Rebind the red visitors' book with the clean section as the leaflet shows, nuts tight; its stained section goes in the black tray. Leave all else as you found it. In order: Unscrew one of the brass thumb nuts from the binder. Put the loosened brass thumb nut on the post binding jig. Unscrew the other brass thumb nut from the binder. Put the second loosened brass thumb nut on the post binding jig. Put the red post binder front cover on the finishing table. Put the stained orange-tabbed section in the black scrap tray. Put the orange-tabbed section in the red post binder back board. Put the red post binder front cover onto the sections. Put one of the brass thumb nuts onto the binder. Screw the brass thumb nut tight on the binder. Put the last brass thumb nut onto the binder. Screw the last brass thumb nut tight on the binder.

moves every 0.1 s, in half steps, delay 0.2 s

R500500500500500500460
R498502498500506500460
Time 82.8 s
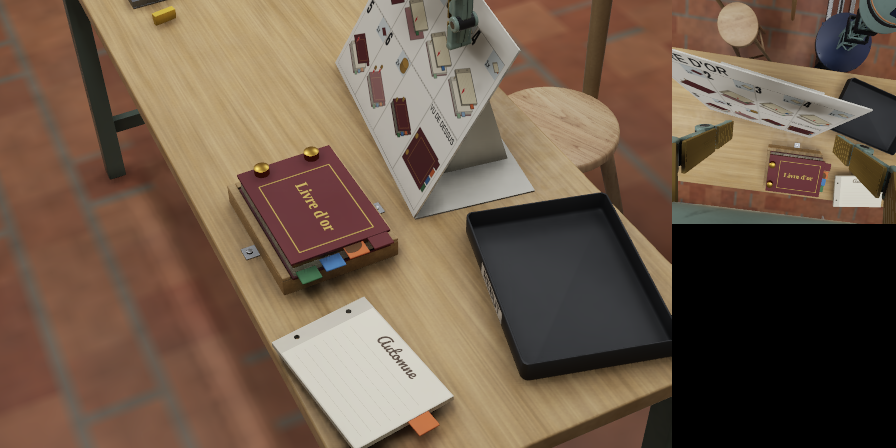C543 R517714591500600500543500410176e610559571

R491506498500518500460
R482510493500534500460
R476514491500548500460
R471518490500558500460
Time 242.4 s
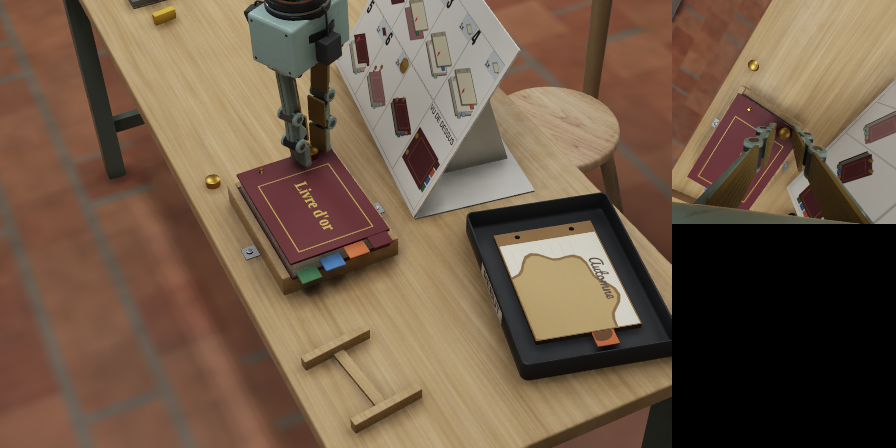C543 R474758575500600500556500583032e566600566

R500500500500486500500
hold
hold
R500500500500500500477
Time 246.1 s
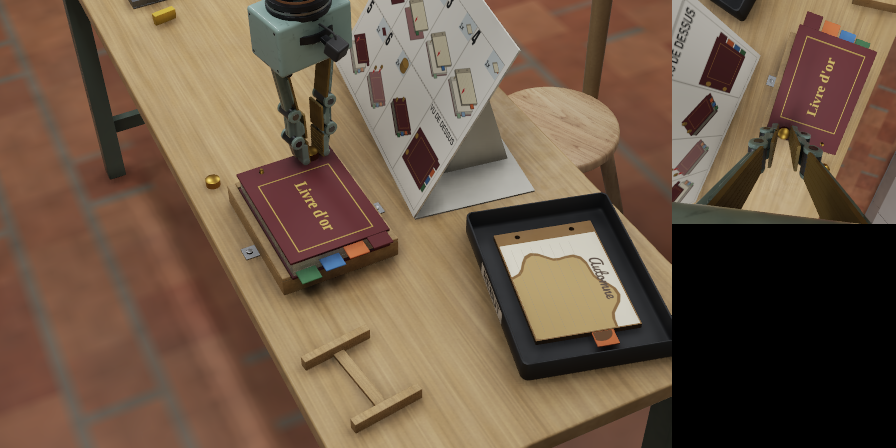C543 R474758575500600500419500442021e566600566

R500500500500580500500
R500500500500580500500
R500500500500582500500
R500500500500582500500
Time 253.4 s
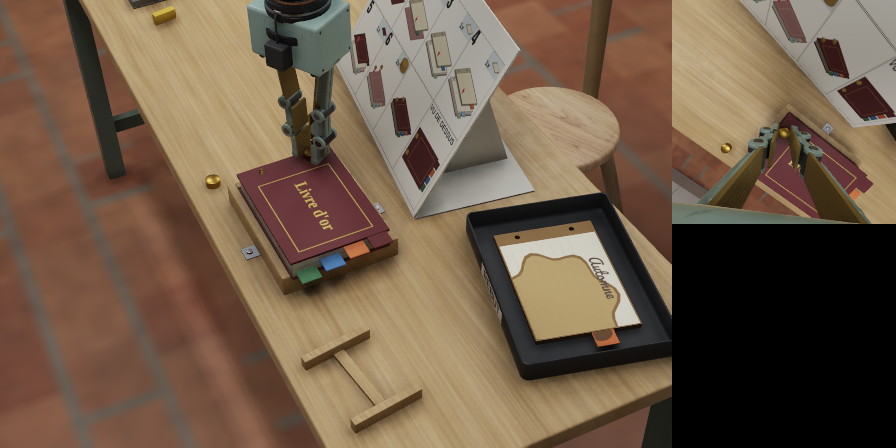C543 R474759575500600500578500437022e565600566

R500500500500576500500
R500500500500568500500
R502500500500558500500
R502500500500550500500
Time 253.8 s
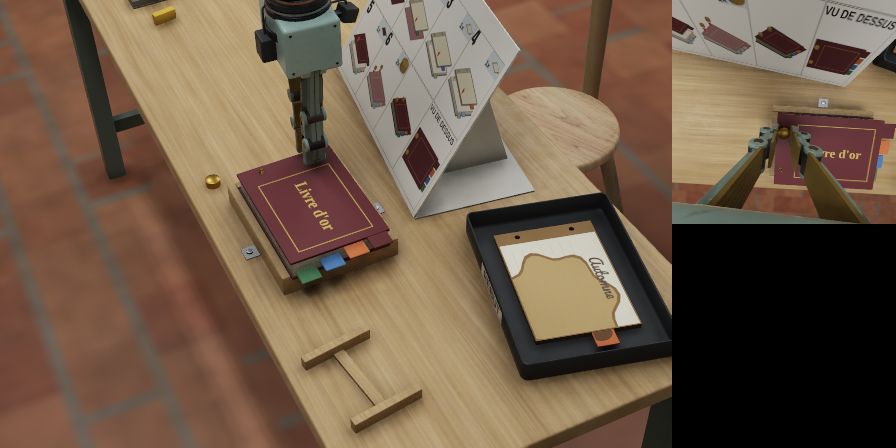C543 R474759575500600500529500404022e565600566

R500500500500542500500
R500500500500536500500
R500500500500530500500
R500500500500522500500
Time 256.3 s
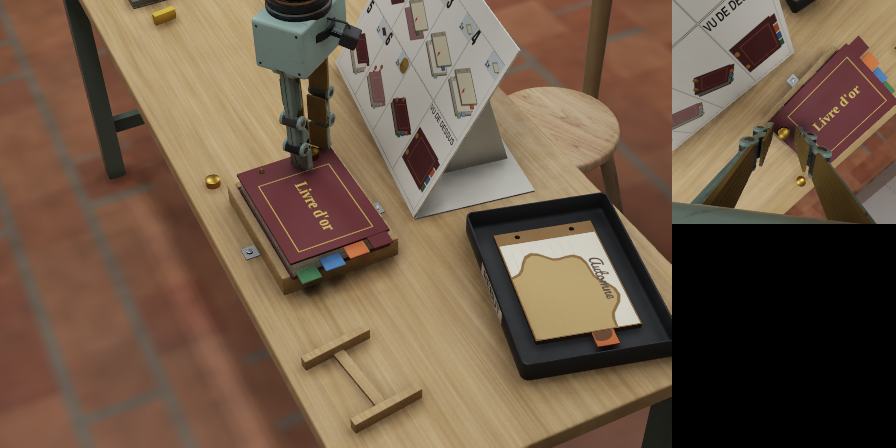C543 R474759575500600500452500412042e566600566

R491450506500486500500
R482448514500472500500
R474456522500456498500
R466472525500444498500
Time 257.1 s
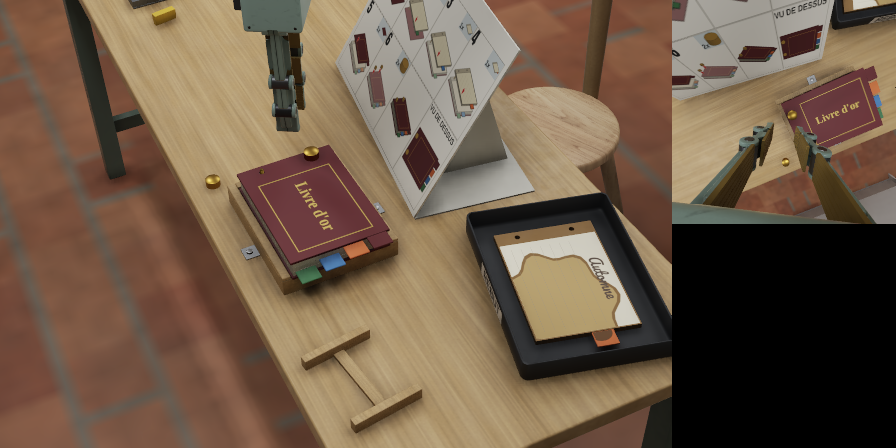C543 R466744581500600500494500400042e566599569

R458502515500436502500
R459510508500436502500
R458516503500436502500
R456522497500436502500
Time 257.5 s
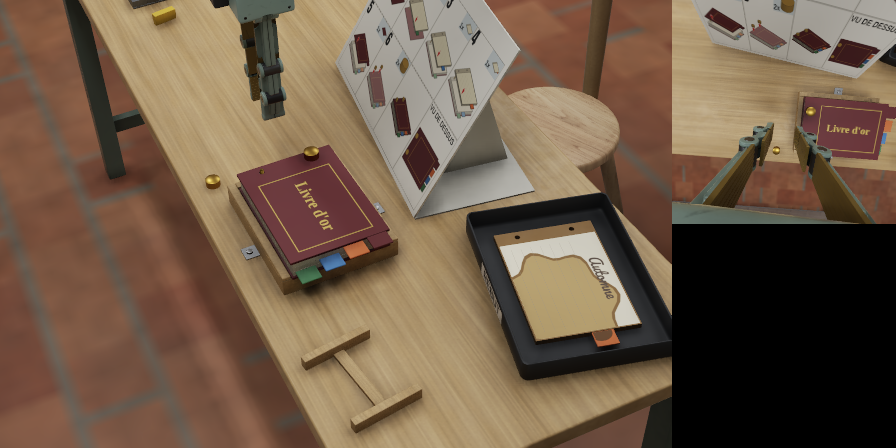C543 R458743585501600500538499407042e562606571

R455528489500436502500
R458532484500436502500
R457538478501434504500
R456540476501436504500
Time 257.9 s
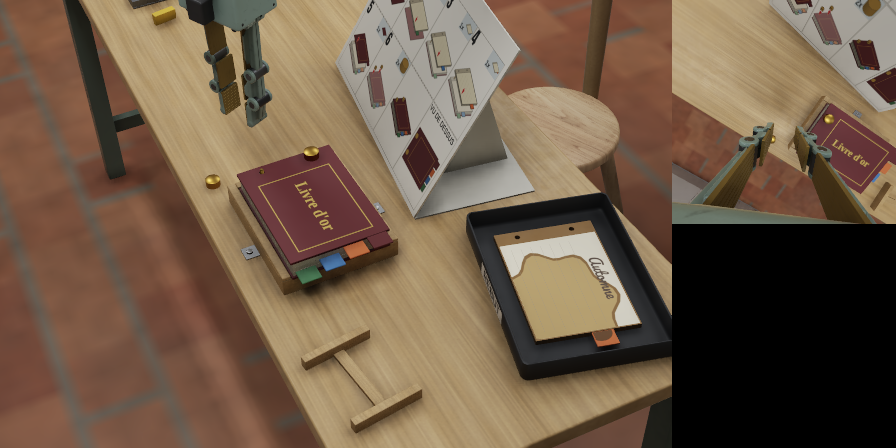C543 R448747585501600499581499442042e555617571

R459546478501442504500
R463552481500448502500
R475552487500464502500
R484550493499480504500
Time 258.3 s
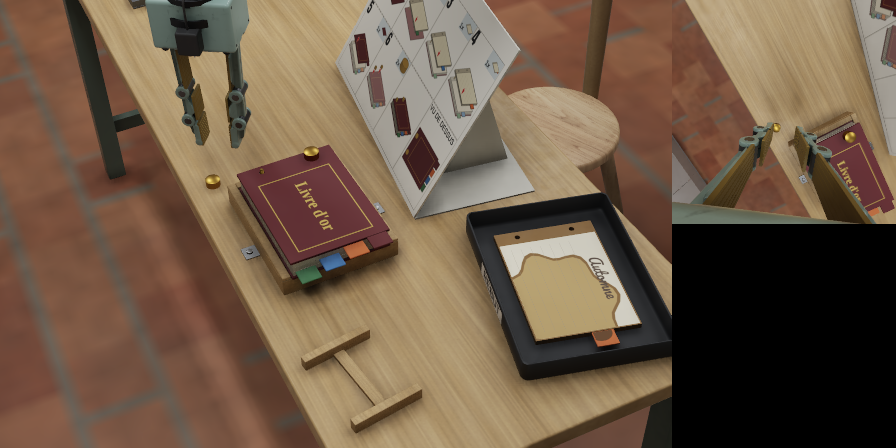C543 R439756580501600500599499487042e548631568

R495536497499490504500
R498520498
R500508498
hold
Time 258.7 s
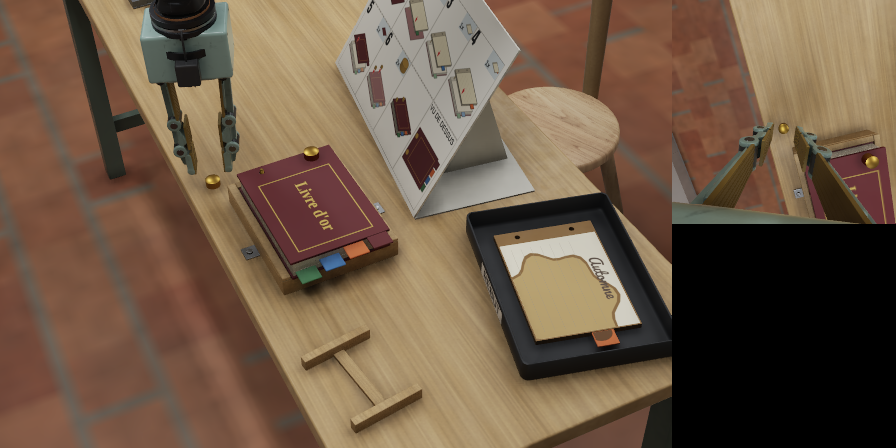C543 R435766578501600500600499507042e544640568

hold
hold
R500512500
R500524500
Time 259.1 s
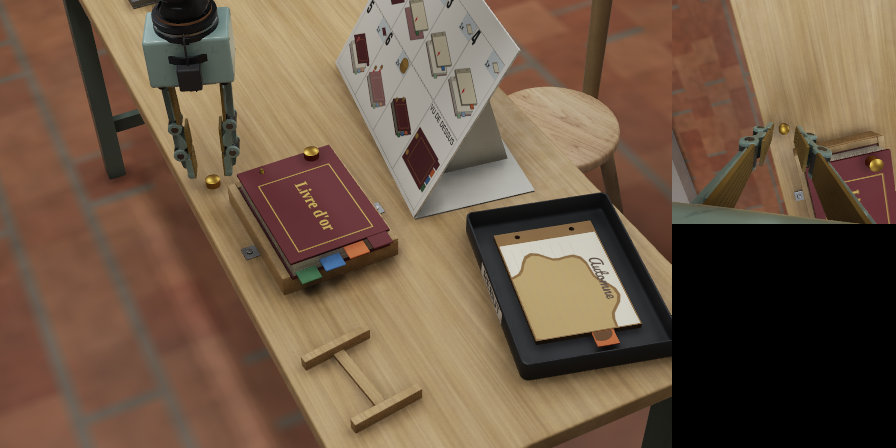C543 R435767578500600500600500507042e544640568

R500528500
R500522500
R500514500
R500510500
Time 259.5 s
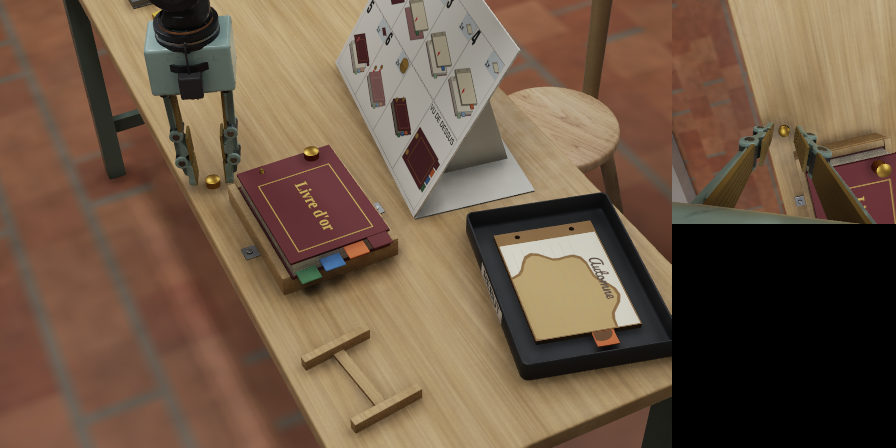C543 R435771578500600500600500506042e543642568

R500504500
hold
hold
R500500500500500500468
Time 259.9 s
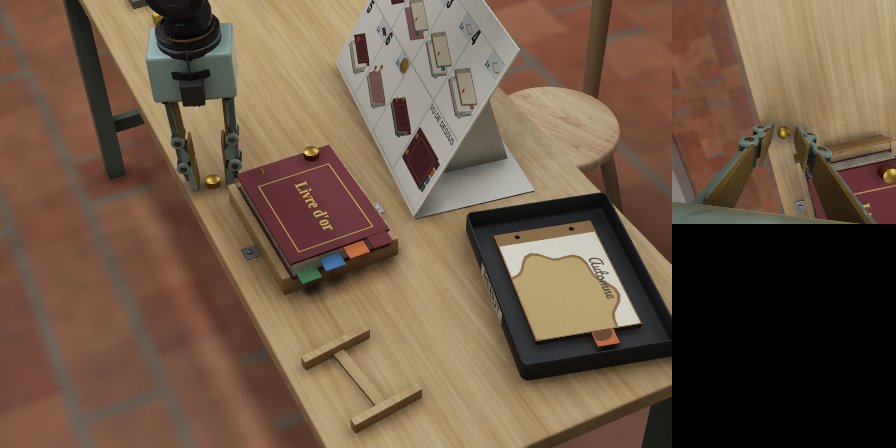C543 R435774578500600500600500506042e543643568

hold
hold
hold
hold
hold
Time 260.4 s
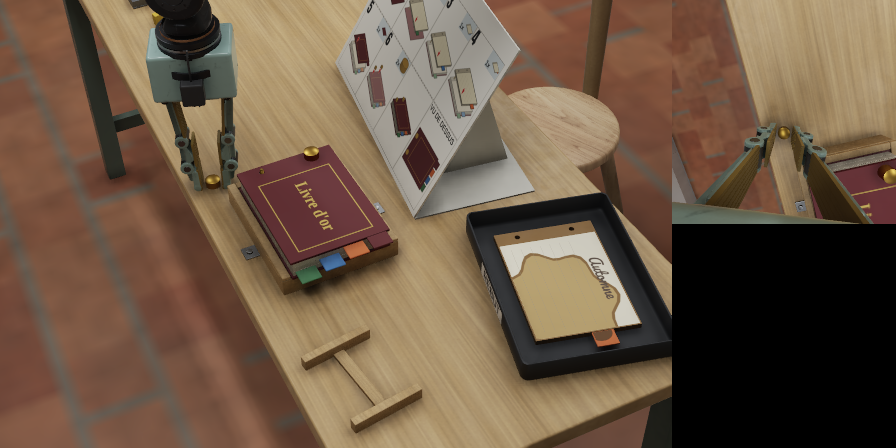C543 R435774578500600500600500506024e543643568

hold
hold
R500482500
R500460500
R504428497500496500500
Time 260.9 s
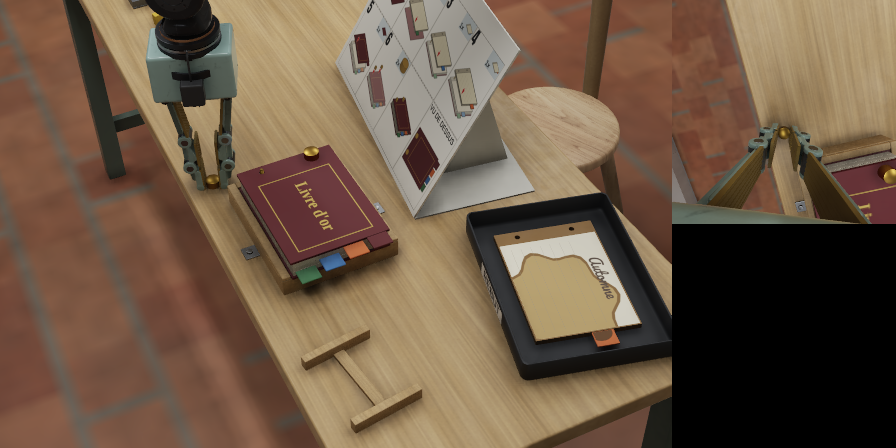C543 R435773578500600500600500506021e543643568

R507414496500488500500
R520416490502472498500
R531430483502456498500
R537448480500444498500
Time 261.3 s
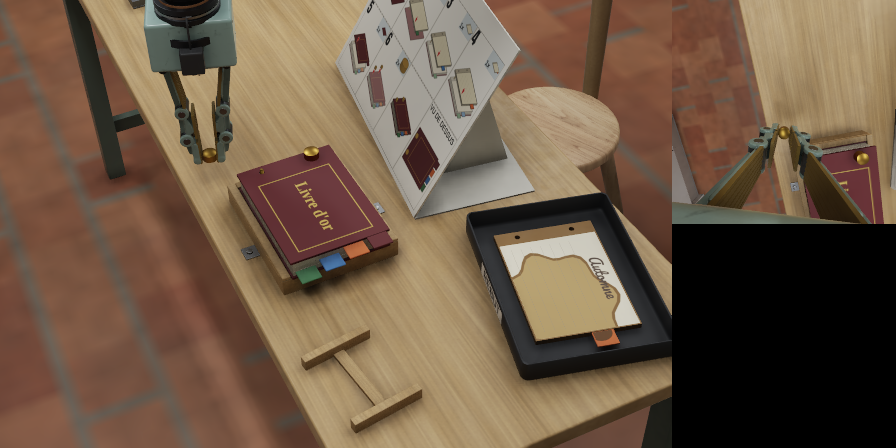C543 R436758577499600500599501513021e546634567

R543462479499438496500
R543476479499436496500
R542484477499436496500
R543486479500436498500
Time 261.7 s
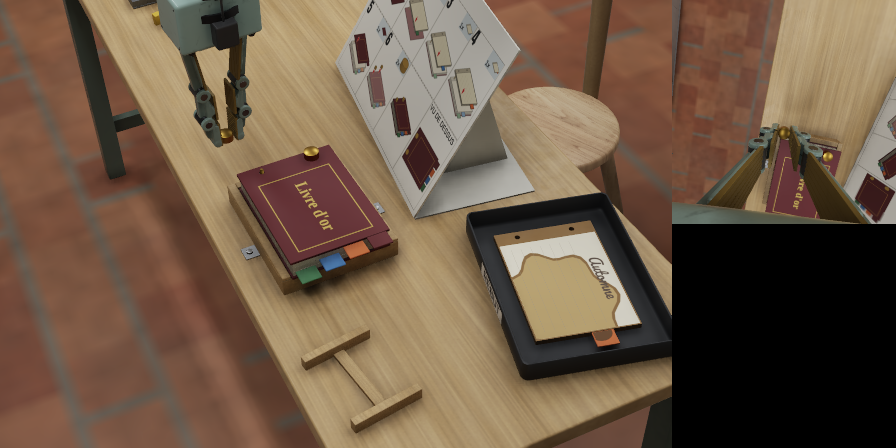C543 R443748574498600500587501549021e553619565

R541488479500438498500
R537490480500446498500
R531496483499454496500
R522510487499466496500
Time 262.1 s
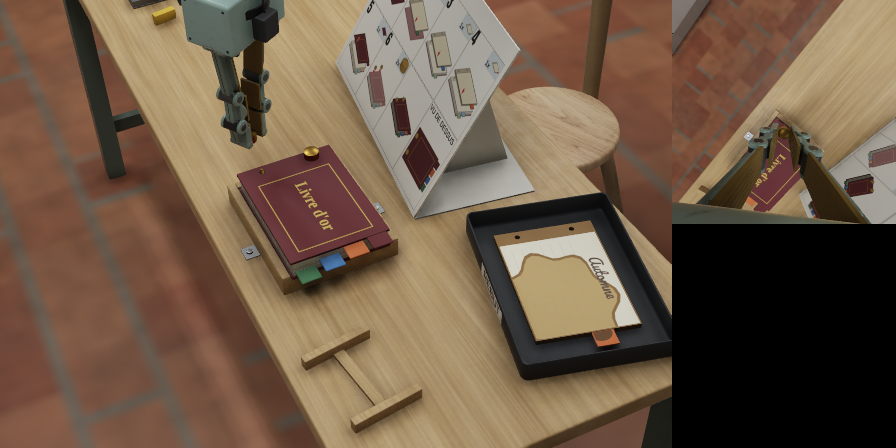C543 R453744568498600500549501587021e560608562

R515520493500476498500
R507522496
R504516499500496500500
R500508500
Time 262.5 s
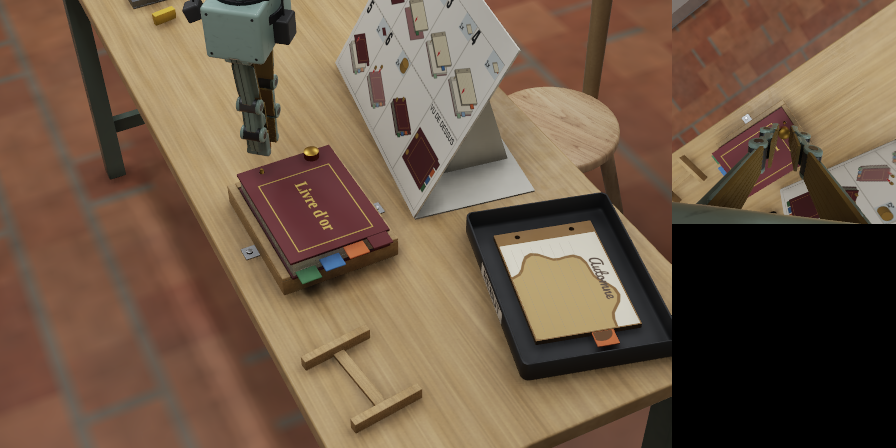C543 R458747566500600500527500596021e561605560

hold
hold
hold
hold
R496512501
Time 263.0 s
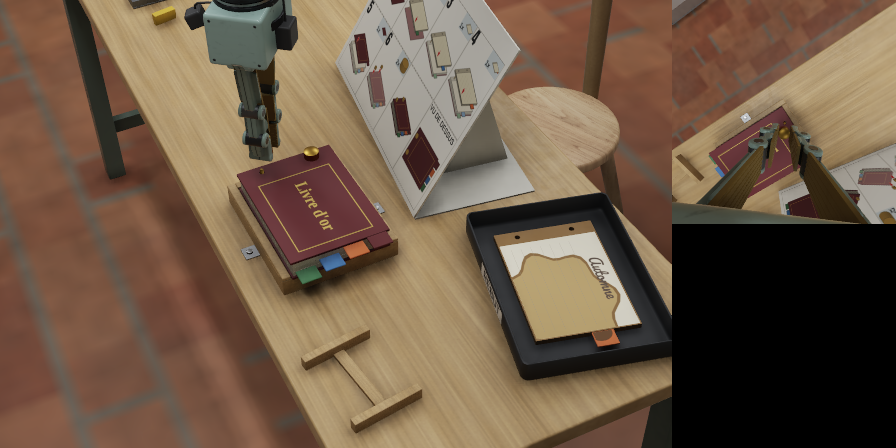C543 R458749566500600500526500596021e561606560

R490524502
R488534502
R493532504
R496524503
R498514500
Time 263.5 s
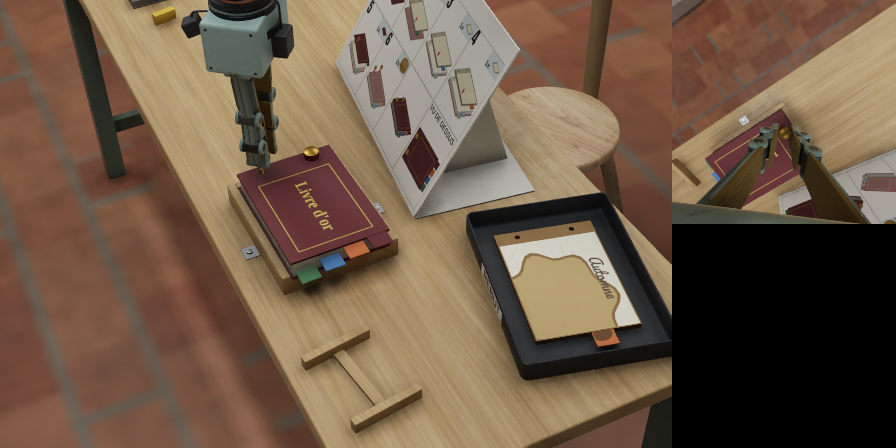C543 R457752566500600500526500596021e558610561

R500510498
R500510500
R500506500
hold
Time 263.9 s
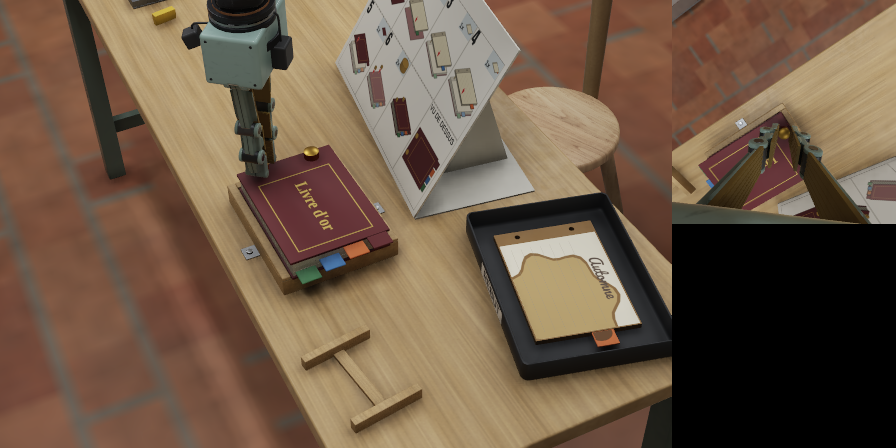C543 R456757567500600500526500596021e557612561

hold
R500502500500536500500
R500502500500570500500
R500502500500580500500
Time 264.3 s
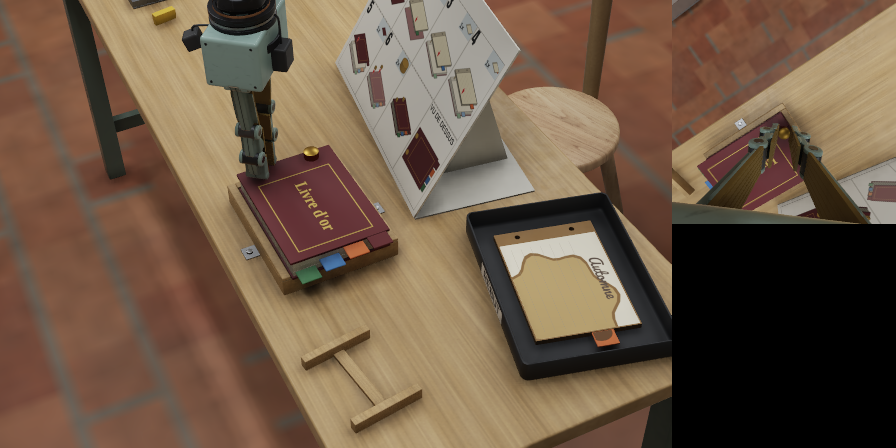C543 R456758567500600500530500595021e557612561

R500502500500580500500
R500502500500580500500
R500502500500582500500
R500502500500582500500
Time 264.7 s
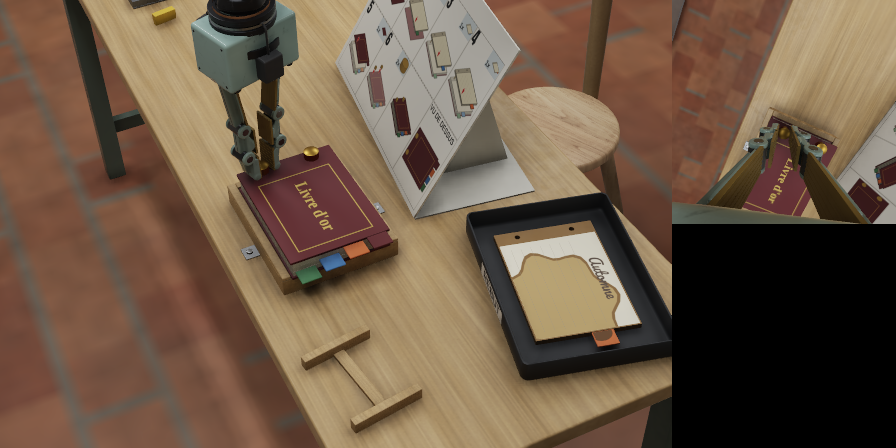C543 R456758567500600500575500566021e557612561

R500502500500580500500
R500502500500580500500
R500502500500580500500
R500502500500580500500
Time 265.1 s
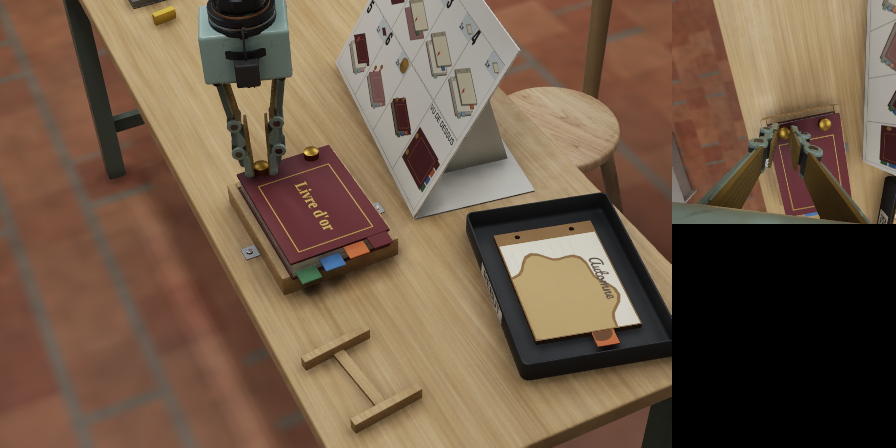C543 R456758567500600500600500502021e557612561

R500502500500582500500
R500502500500582500500
R500502500500580500500
R500502500500580500500
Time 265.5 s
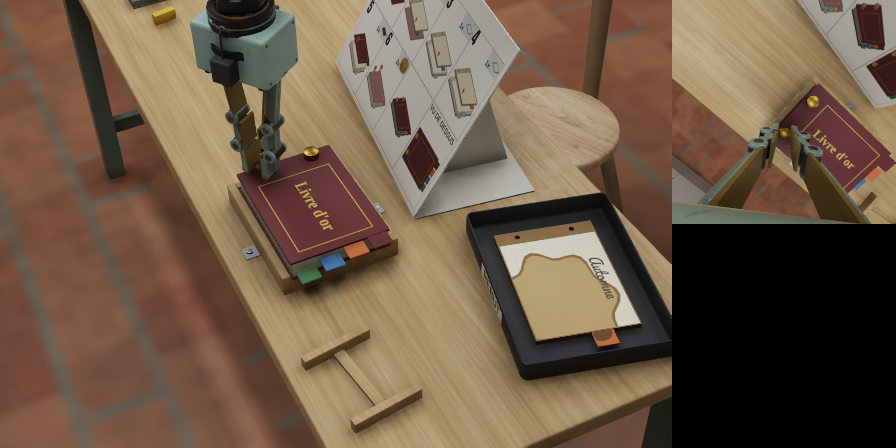C543 R456758567500600500582500443021e557612561

R500502500500580500500
R500502500500580500500
R500502500500580500500
R500502500500582500500
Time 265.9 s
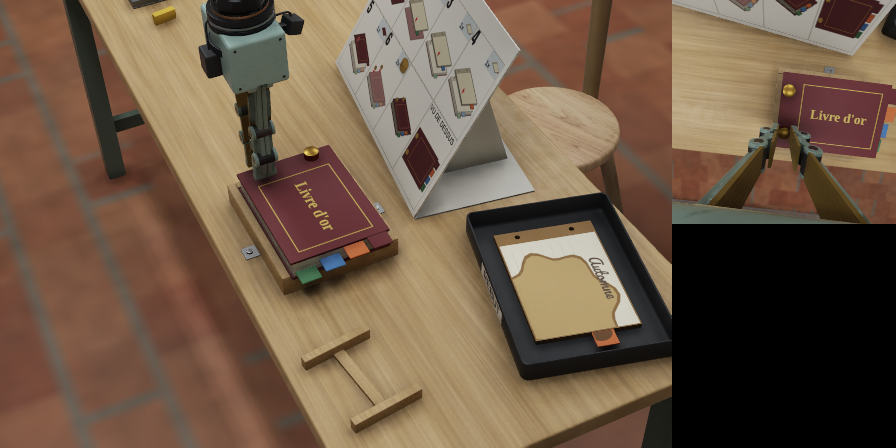C543 R456758567500600500534500406021e557613561

R500502500500582500500
R500502500500580500500
R500502500500580500500
R500502500500580500500
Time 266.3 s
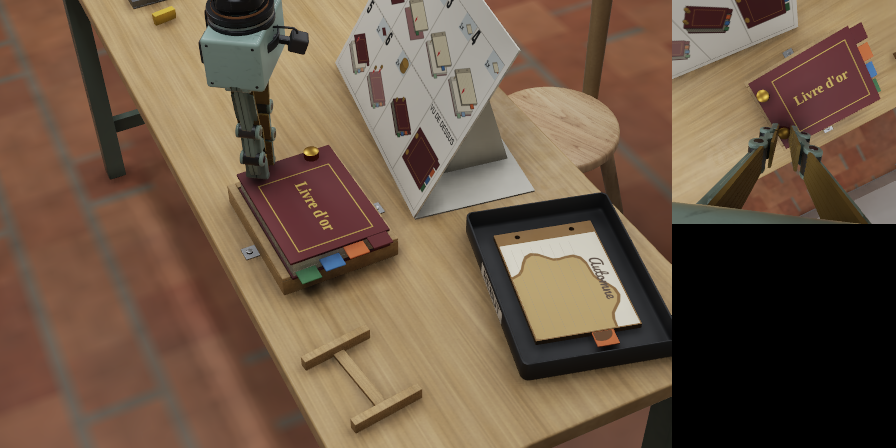C543 R456758567500600500472500404021e557613561

R500502500500580500500
R500502500500580500500
R500502500500582500500
R500502500500582500500
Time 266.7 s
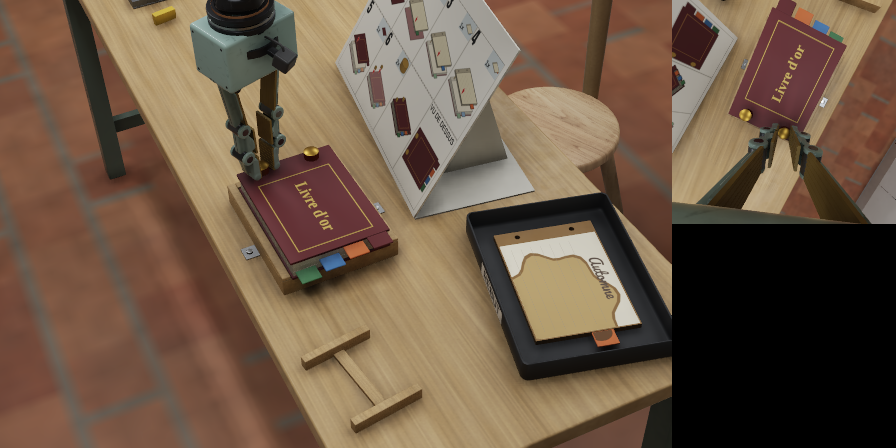C543 R456758567500600500421500438021e557613561

R500502500500580500500
R500502500500580500500
R500502500500580500500
R500502500500580500500
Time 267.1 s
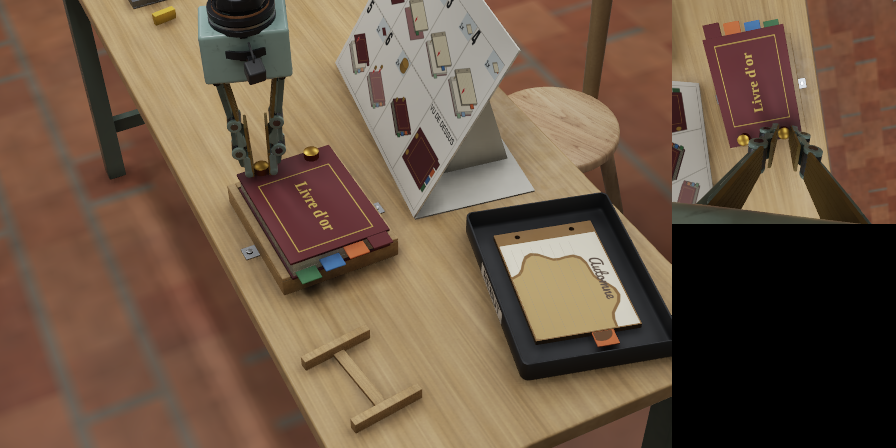C543 R456758567500600500401500488021e557613561

R500502500500582500500
R500502500500582500500
R500500500500580500500
R500500500500580500500
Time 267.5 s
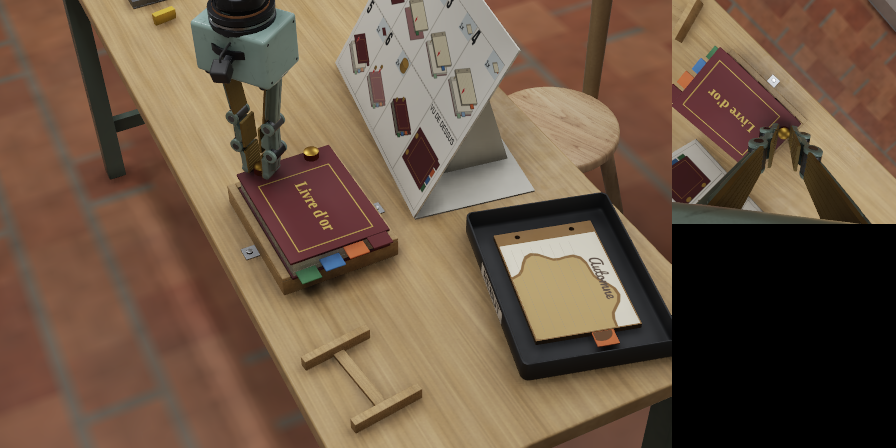C543 R456758567500600500417500556021e557612561

R500500500500580500500
R500500500500580500500
R500500500500562500500
R500500500500528500500
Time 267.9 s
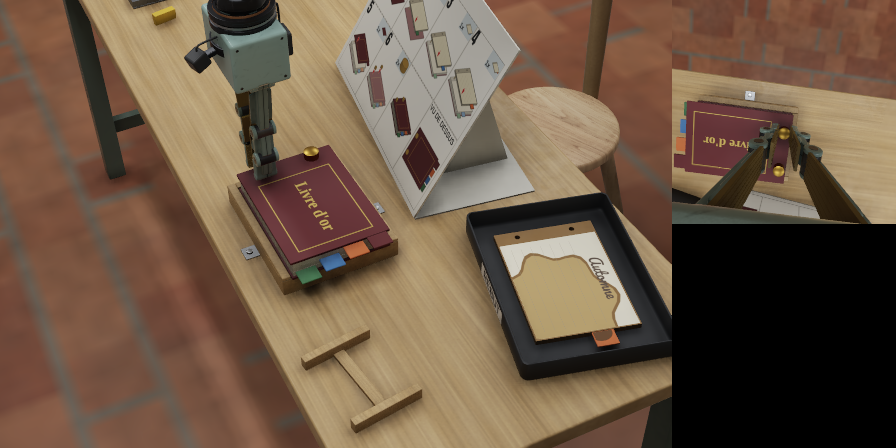C543 R456758567500600500458500591021e557612561

hold
hold
R500500500500502500511
hold
hold
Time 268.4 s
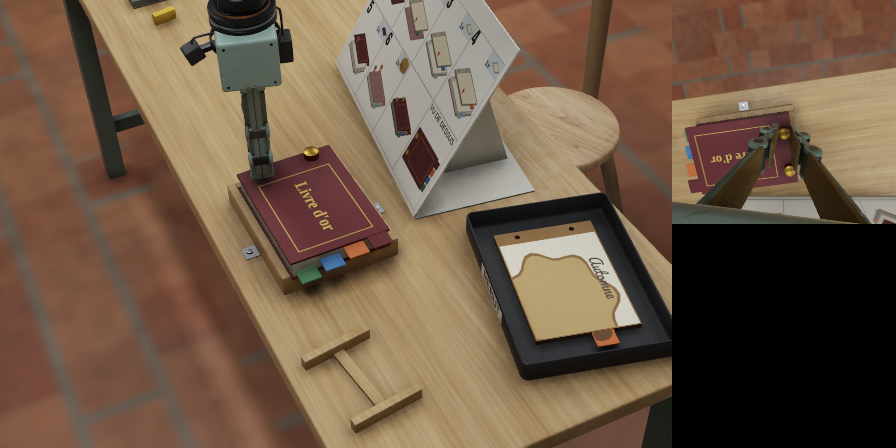C543 R456758567500600500484500599021e557612561

hold
hold
hold
R500502500500494500500
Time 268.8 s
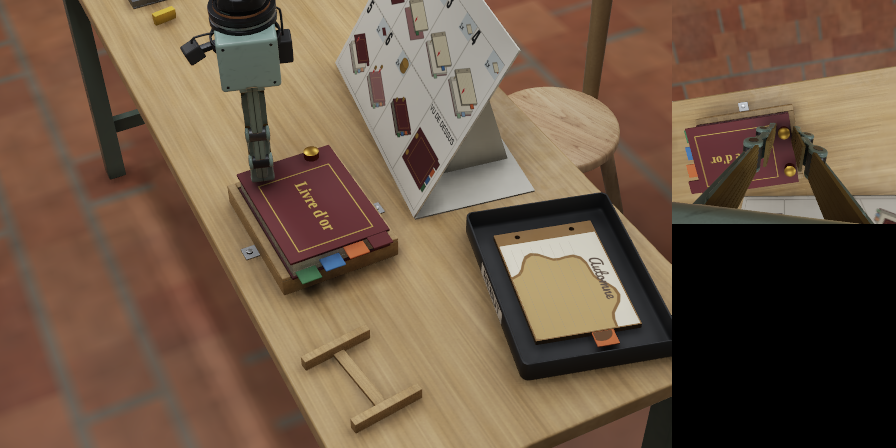C543 R456758567500600500485500599033e557612561

R500502500500464500500
R500500500500434500500
R500498500500420500500
R500500500500418500500
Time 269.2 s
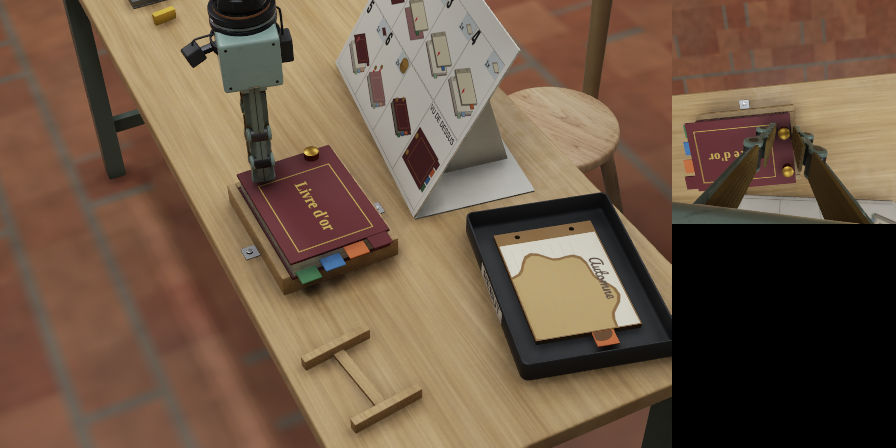C543 R456758567500600500474500596033e557612561

R500500500500420500500
R500500500500420500500
R500500500500420500500
R500500500500420500500
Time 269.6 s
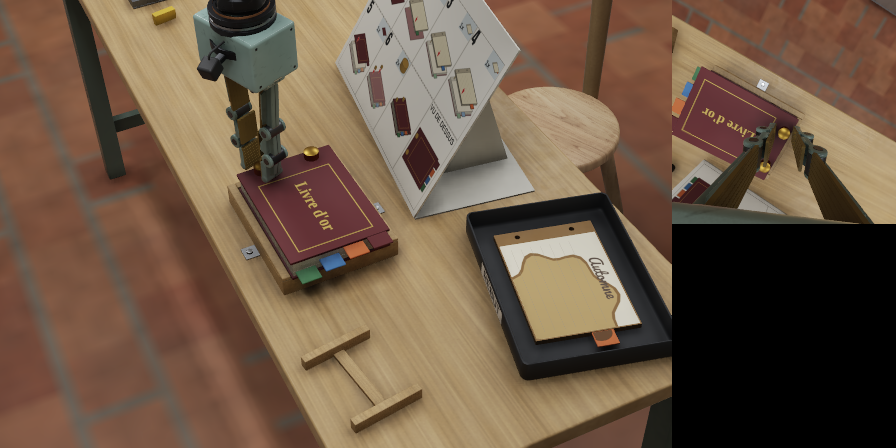C543 R456758567500600500428500569033e557612561

R500500500500418500500
R500500500500418500500
R500500500500420500500
R500500500500420500500
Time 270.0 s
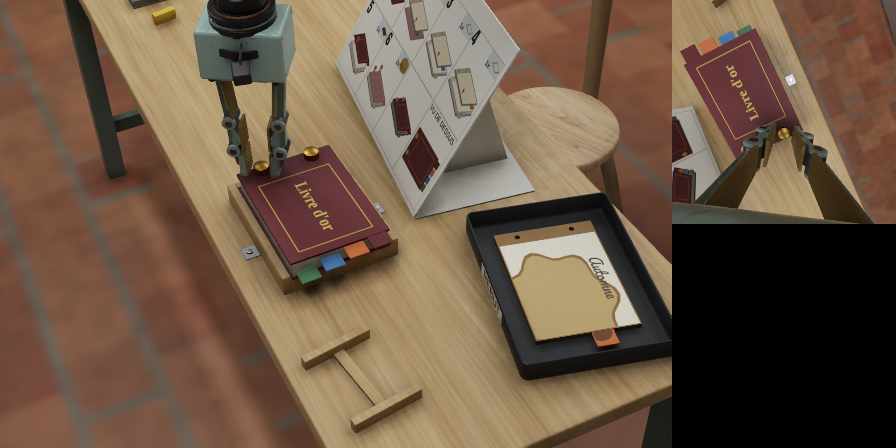C543 R456758567500600500400500506033e557612561

R500500500500420500500
R500500500500420500500
R500500500500420500500
R500500500500420500500
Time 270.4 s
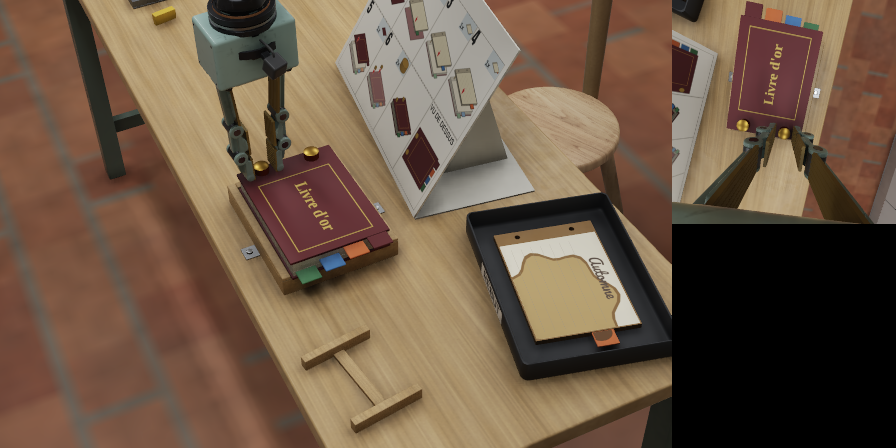C543 R456758567500600500412500453033e557612561

R500500500500420500500
R500500500500420500500
R500500500500418500500
R500500500500418500500
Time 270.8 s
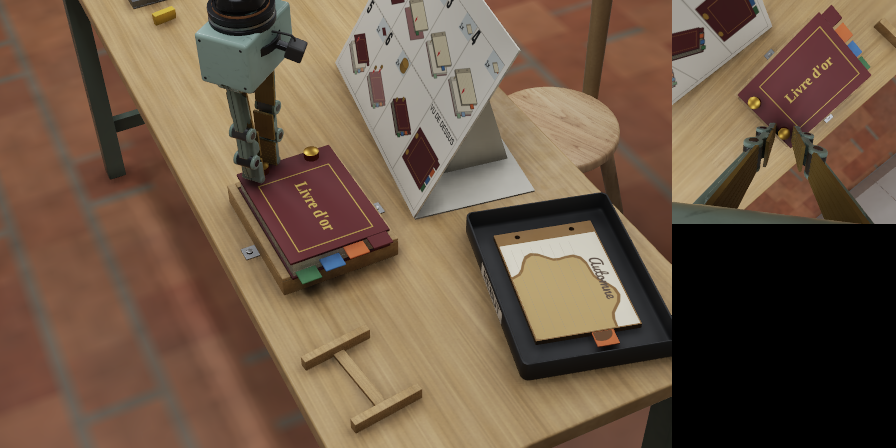C543 R456758567500600500463500407033e557612561

R500500500500420500500
R500500500500420500500
R500500500500420500500
R500500500500420500500
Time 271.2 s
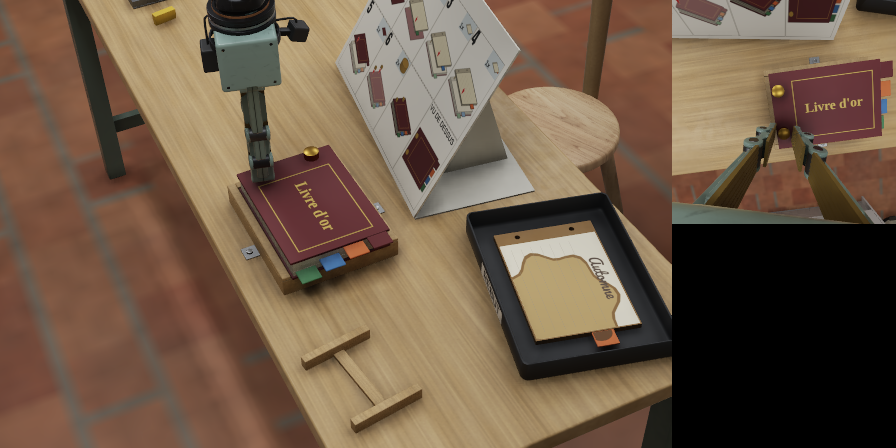C543 R456758567500600500517500401033e557612561

R500500500500420500500
R500500500500420500500
R500500500500420500500
R500500500500418500500
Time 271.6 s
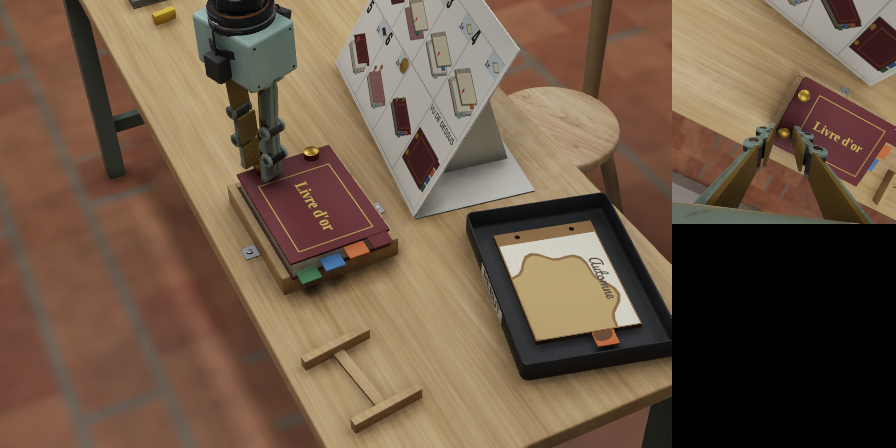C543 R456758567500600500576500435033e557613561

R500500500500418500500
R500500500500420500500
R500500500500420500500
R500500500500420500500
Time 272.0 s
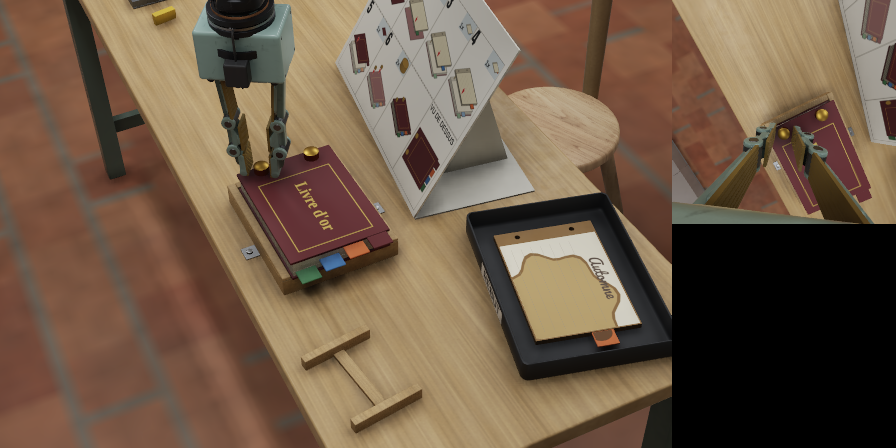C543 R456758567501600500600499493033e557613561

R500500500500420500500
R500500500500420500500
R500500500500420500500
R500500500498420500500
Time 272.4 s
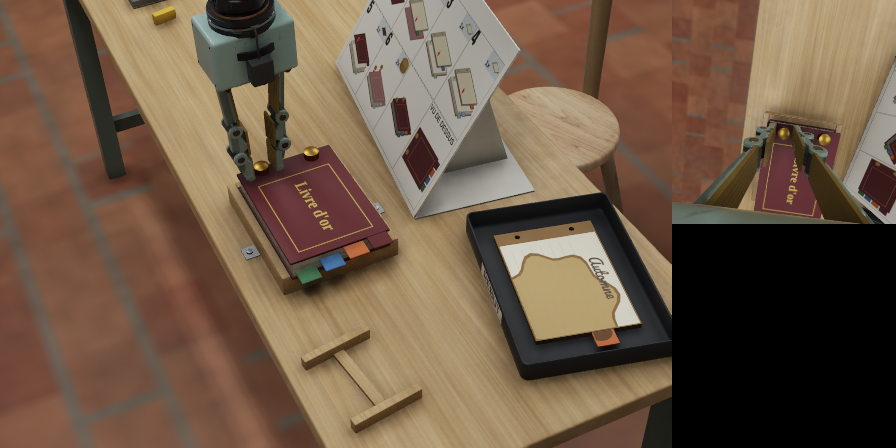C543 R456758567500600500585499552033e557613561

R500498500498420500500
R500500500500438500500
R500500500500470500500
hold
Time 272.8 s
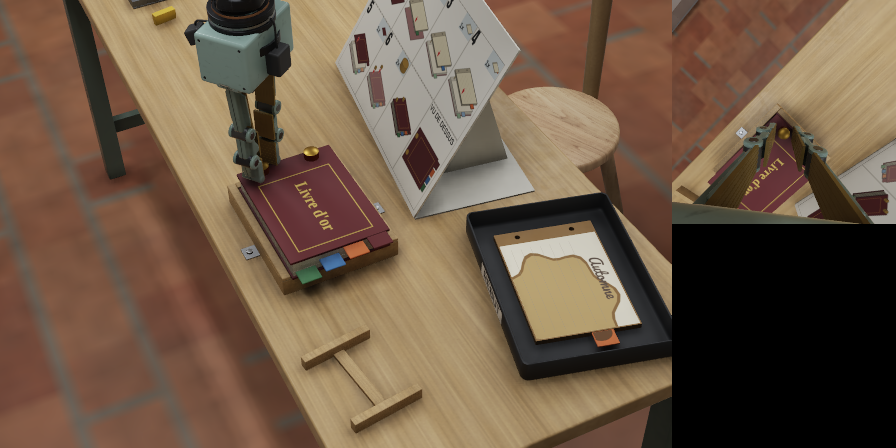C543 R456758567500600500539500592033e557612561

R500500500
hold
hold
R500500500500500500477
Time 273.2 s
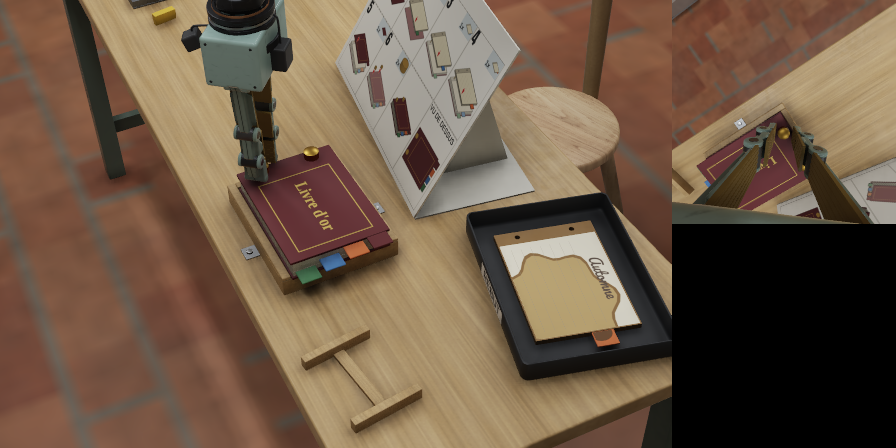C543 R456758567500600500526500597033e557612561

hold
hold
hold
hold
